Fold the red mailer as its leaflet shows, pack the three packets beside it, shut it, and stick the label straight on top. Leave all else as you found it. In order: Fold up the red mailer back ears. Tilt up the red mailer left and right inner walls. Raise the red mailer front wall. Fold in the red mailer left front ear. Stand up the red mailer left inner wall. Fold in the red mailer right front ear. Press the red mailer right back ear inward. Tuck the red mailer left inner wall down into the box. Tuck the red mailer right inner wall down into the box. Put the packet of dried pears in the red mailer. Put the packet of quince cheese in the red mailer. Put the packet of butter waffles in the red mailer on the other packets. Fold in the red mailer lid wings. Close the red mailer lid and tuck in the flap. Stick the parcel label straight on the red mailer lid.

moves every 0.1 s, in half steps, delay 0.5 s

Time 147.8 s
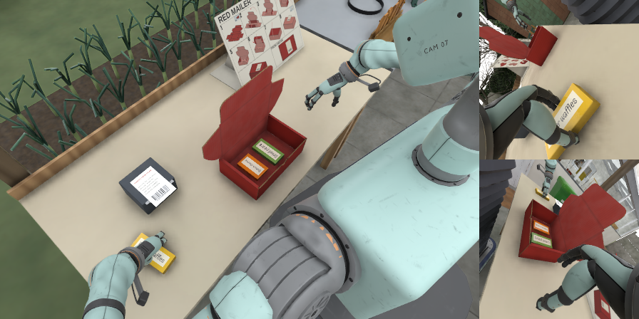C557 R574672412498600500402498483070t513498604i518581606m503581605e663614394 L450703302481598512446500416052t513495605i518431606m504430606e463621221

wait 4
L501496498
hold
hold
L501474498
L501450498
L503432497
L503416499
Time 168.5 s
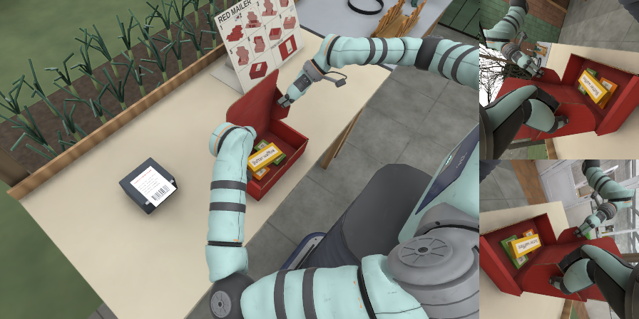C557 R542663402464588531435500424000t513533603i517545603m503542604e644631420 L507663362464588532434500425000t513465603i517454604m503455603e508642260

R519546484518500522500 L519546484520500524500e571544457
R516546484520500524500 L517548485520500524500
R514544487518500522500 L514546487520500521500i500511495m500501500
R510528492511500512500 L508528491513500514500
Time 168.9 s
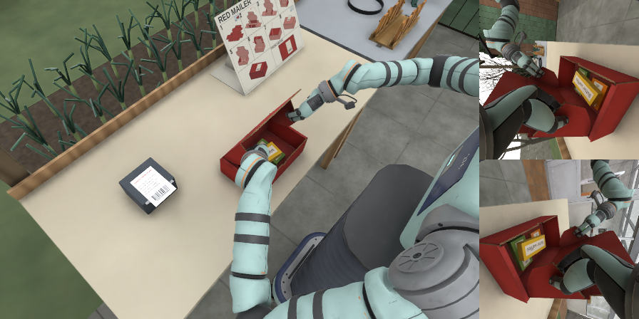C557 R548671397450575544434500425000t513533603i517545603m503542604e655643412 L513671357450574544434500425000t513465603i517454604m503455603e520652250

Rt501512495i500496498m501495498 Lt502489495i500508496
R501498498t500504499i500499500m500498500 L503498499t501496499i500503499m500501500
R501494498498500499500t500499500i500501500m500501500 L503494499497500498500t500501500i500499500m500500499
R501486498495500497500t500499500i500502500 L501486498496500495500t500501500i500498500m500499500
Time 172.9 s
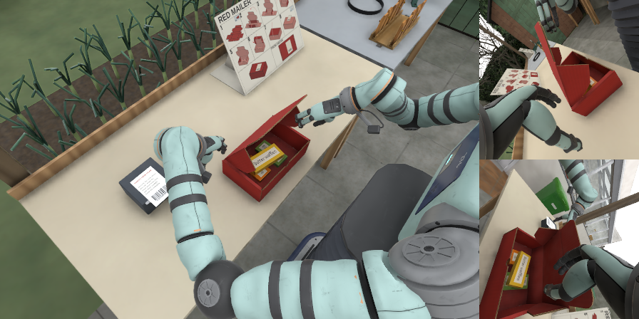C557 R553650374481594530402483490030t513518604i518560605m503561605e632661389 L488668359499600502441501419070t513502604i518420605m503419605e501627278

R477476487497526522500e474496492 L549542553497502498500
R477476487495526521500e474500477 L536550532498504499500
R477476487494528523500e473500472 L523554509500506500500
R477476484496528524500 L513532499
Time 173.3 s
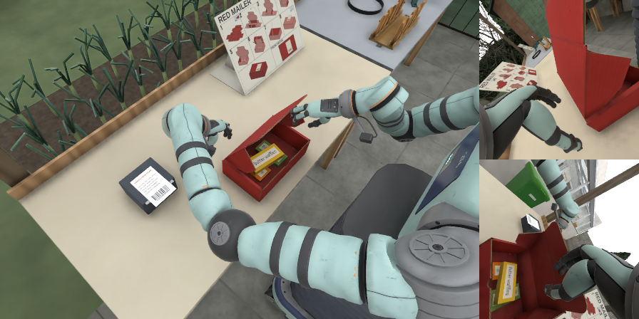C557 R547645371473592529406469512030t513518604i518560605m503561605e626662382 L496675376506600496442500419070t513502604i518420605m503419605e507628296

R477476484497526522500 L504508498
R476476486495526521500
R479478488495526521500
R488486492498516513500
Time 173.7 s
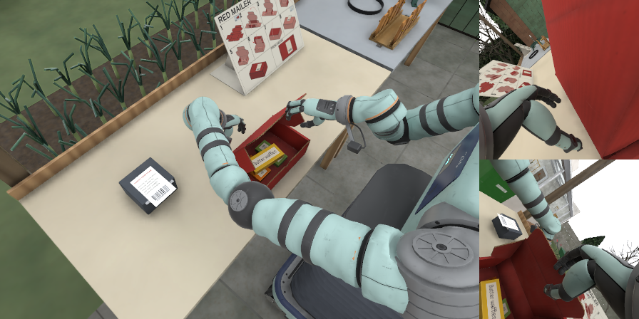C557 R541640369464587533419453536030t513518604i518560605m503561605e620662378 L505687385509599493439500420070t513502604i518420605m503419605e515629307

R498494496499504504500
R503496499 L504496498
hold
hold
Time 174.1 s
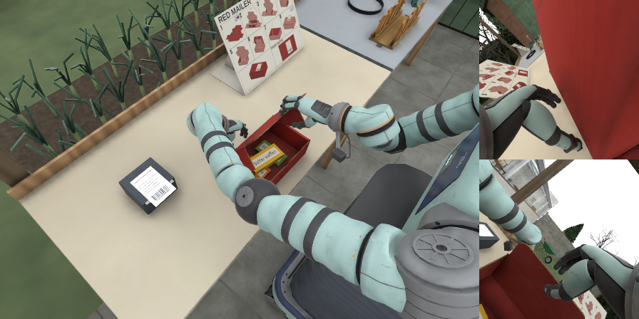C557 R535635366457582538437443553030t513518604i518560605m503561605e614662370 L505688385508599494439500421070t513502604i518420605m503419605e516630308

hold
hold
R495512507502500501500t500503500i500499500m500499500 L506496495
R486524513504500505500t500511498i500494499m500496499 L510496492
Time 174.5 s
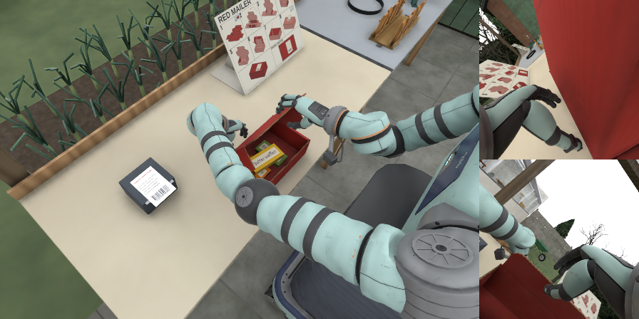C557 R535634365456581539439442554030t513518604i518560605m503561605e613661369 L505688385508599494439500421070t513502604i518420605m503419605e516630307

R484528516504500505500t500504500i500498500m500499500
R487526515502500504500t501511498i500493499m500496499e509494533
R493514507t500496501i500502501m500500501
R499502502502500501500 L504496498
hold
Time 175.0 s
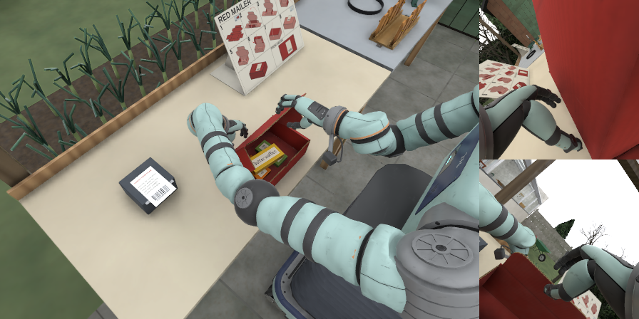C557 R533636367456581539440441553028t513519604i518560605m503560605e614661372 L506688385508599494439500421070t513502604i518420605m503419605e515631305

R503496499500500500500t500501501i500497500m500497500 L502496497
Rt500505500i500494500m500494500
Ri500494500
R501498498t500506500i500494500m500494500
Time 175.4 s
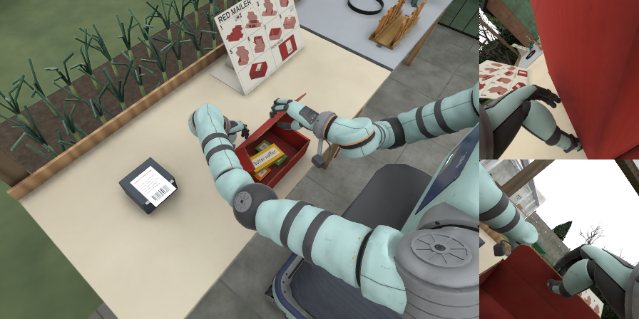C557 R530641369454579541441438552019t513525604i518556605m503558605e616661376 L506688384508599494439500421070t513502604i518420605m503419605e515631305

Ri500494500m500494500
Rt500504500i500494500m500494500
Rt500505500i500493500m500494500
Rt499505499i500493499m500494499
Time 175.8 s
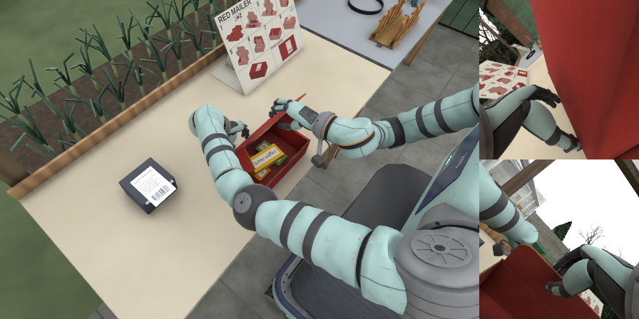C557 R531641369454579541441438552016t513525605i518553606m503554606e616661376 L506688384508599494439500421070t513502604i518420605m503419605e515631305

R504498498502500501500t499505500i500495499m500495499
R509504494509500511500t500506498i500494498
R514510490516500519500t502519492i499487494m500494496
R515514489520500521500t504530484i498479489m501490494
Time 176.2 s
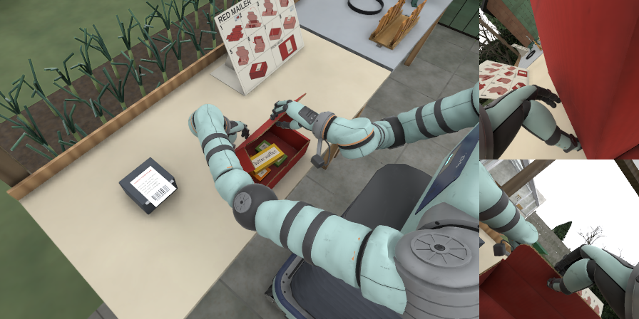C557 R530641369454579541441438552005t513530605i518548606m503548606e616661376 L506688384508599494439500421070t513502604i518420605m503419605e515631305

R516514487520500524500t505532481i496477487m501489493
R515516486520500524500
R515520486520500524500e516496523
R516522487520500524500t504530483m499488493
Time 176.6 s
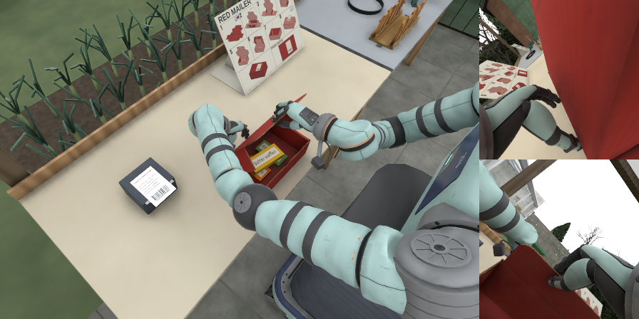C557 R531642368450574545445433549000t513532605i518544606m503544606e619661379 L506688384508599494439500421070t513502604i518420605m503419605e515631305

R516524487521500522500
R514528487520500521500
R511530491516500519500
R505532496511500512500
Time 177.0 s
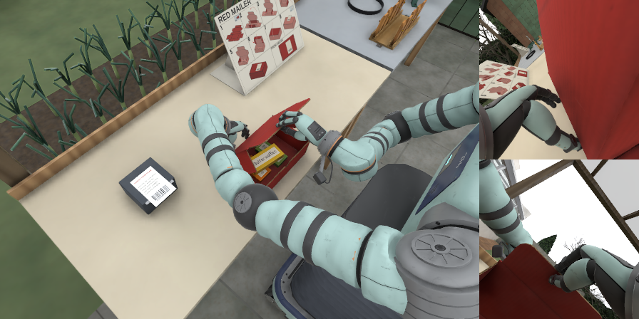C557 R534645366438556555458417537000t513535604i518543606m505544605e623661383 L506688384508599494439500421070t513502604i518420605m503419605e515631305

R498534503507500507500
R489534509
R481534516 Lt506500501i502500501
R480524518 Li503500501
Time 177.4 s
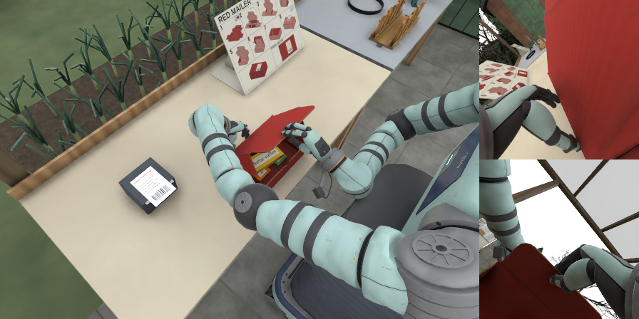C557 R538650362430534562475406523000t513535604i518544606m505544605e626662384 L506688384508599494439500421070t511502604i517420605m503419605e515631305

Rt504530482m499489494 Lt508500501i503500501
Lt508500500i503500500
Ri497479488 Lt504497501i502502500m500502500
R498504503498500496500t504525487i498484492m502492496 Lt503490501i501506501m500504500
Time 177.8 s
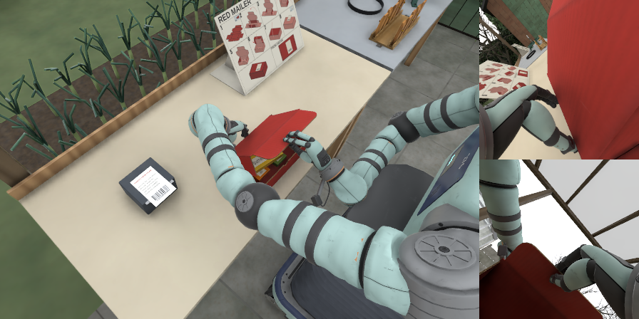C557 R539655362428529563479404519000t513536603i518544606m505545605e628663383 L506688384508600494439500420070t507502604i514419605m503419605e515631306

R494510505489500488500t501510497i499495498m502497499e496498502 Lt503484501i501510501m500506500
R491514506478500475500t501500500i500501500m500501500e496500499 Lt503487501i501508501m500503500
R491516503474500470500t500499500i500501500m500501500e502504494 Lt503493500i502506500
R496516499474500470500t500503499m500499500e505506489 Lt504500500i502503500m500498500
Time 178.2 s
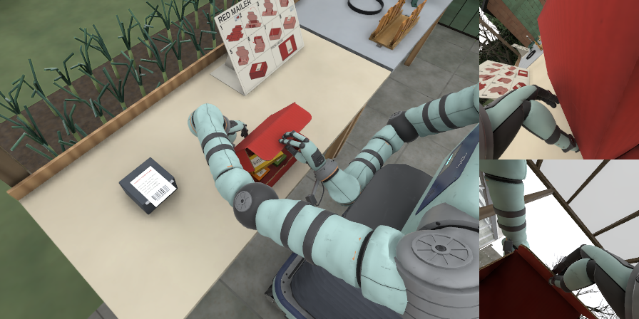C557 R536657363428529563479404519000t512533604i518542605m502544605e627662383 L506688384508599494439500421070t510502605i516419606m503419605e515631306

R498514499474500470500t500505499m500499500e505506486 Lt503503500i502501500m500497500
R501514498473500469500t500504498i500503499m500502500e504508483 Lt503504500i502500500
R500514500473500469500t500500498i500511499m500508500e501508481 Lt503505500i502499500m500498500
R497512501475500473500t501495497i500520499m501514499e494504488 Lt503505500
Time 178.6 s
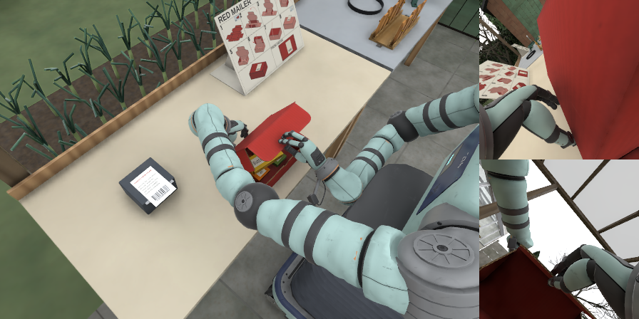C557 R536658364432542560469409528006t512527606i518544606m502547605e627663383 L506688384508599494439500421057t509493605i515422606m503424605e515631305

R497508501485500483500t501488497i500523497m501521498e472482522 Lm500499500
Rt500486499i499525496m502520499e450456558 Lt503505499i501499500
Rt500490500i499520496m502519498e439440567
Rt500495501i500506500m502515499e436434561 Lm500499500
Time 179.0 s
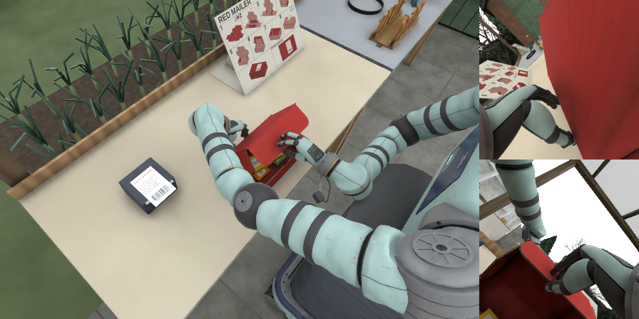C557 R537662363443566550451425543016t512521606i518549606m502550605e628665379 L506688385508599494439500421060t510494605i516422605m503422605e515631305

R500498500i500495503m502510500e435430552 Lt502504500
Ri500491504m501504502e436426543
R500498500496500495500t500496500i500497502m500501502e441428532 Li501498500
R498504503487500484500t500495500i501499501m498495502e460446523
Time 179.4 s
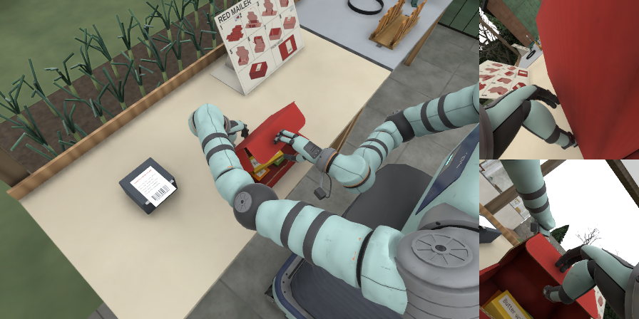C557 R537664363450575544444433549049t513511603i518574602m504570603e620657389 L506688384508599494439500421063t511497605i516422605m503421605e515631305

R494510505478502475500i501500501m498494501
R493512507476502471500e491476513
R494508505474500470500m499495501e491472516
R503488499474500470500i500501500e498484511
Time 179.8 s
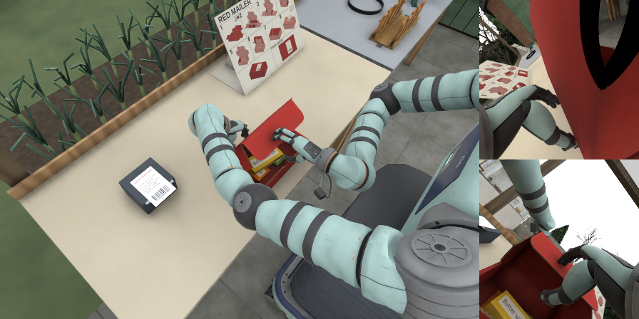C557 R537664363450575543444434549059t513507604i517575605m505582604e607642398 L506688384508599494439500421065t511498605i516421605m503420605e515631305

R511466491474500470500m500499500e502498501
R515456486475500473500i499502500e499506494
R514456487477500474500m500501500e494506488
R507454493478500472500e487496491
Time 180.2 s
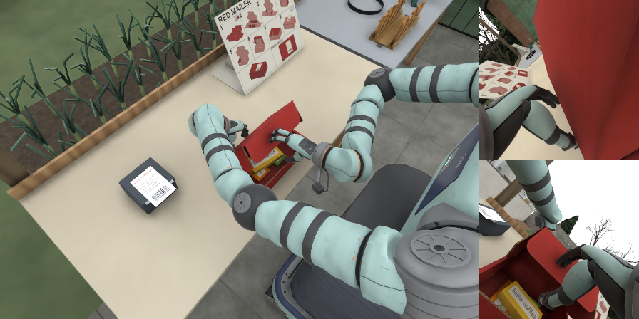C557 R536667364466589530433455559060t513503604i518575606m503576605e604636401 L506688384508599494439500421065t511499605i516421606m503420605e515631305

R501450498478498472500e475468505
R494450505477498474500i500502499e471442521
R484456516478500475500i500501499e475432526
R468472529485500483500e485458514
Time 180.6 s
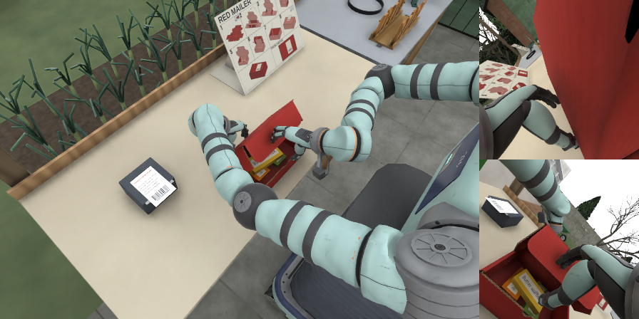C557 R538661361483597514427478565059t513503604i518575606m503575605e604638400 L506688384508599494439500421066t511499605i517421606m503420605e515631305

R456488540490500490500i500499500
R452496545493500493500
R457500541495500494500
R476500525
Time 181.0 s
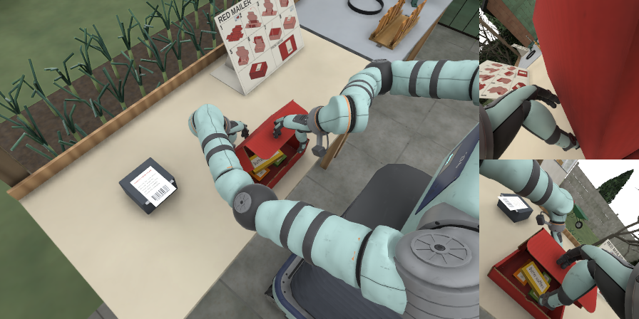C557 R538651362503600497425504566060t513503604i518576605m503576605e599627403 L506688384508599494439500421067t512500605i517421606m503420605e515631305

hold
R503498499
hold
R503500499498500499500
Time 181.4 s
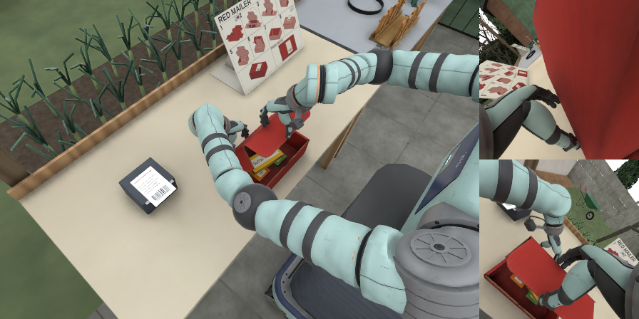C557 R528649371513599489426517565060t513503604i518576605m503576605e597625402 L506688384508599494439500421067t512500605i517420605m503420605e515631305

R502516497495500494500
R503534495493498493500
R506540495502498501500e514538487
R505540496511500512500
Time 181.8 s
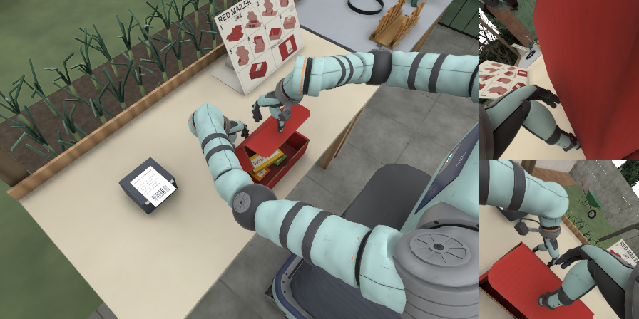C557 R526649373513598488426518565060t513503604i518575605m503576605e597626402 L506688384508599494439500421068t512500605i517420605m503420605e515631305

R504540498513500516500
R503540499511500512500
R499542502505500506500t500503501
R498540503504500505500
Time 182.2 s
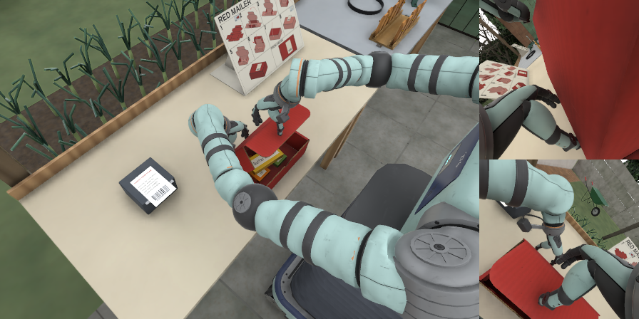C557 R526654372517598485426522564060t513502604i518575605m503576605e598630401 L506688384508599494439500421068t512500605i517420605m503420605e515631305

R505536496511500512500t500505501
R515532489520500521500t500506501
R521532483523500526500t500507500
R525532481522500528500t500508500
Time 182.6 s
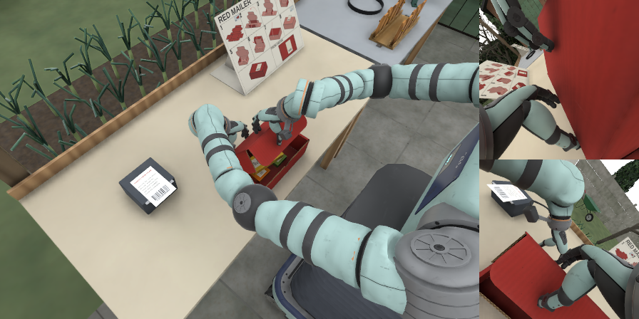C557 R526664372508599493425510565063t513500604i518575605m503576605e602637399 L506688384508599494439500421068t512500605i517420605m503420605e515631305

R525534481522500528500
R521532483520500524500t500506500
R512518489511500512500m500499500
R505506496502500504500m500498500 Lt500502500
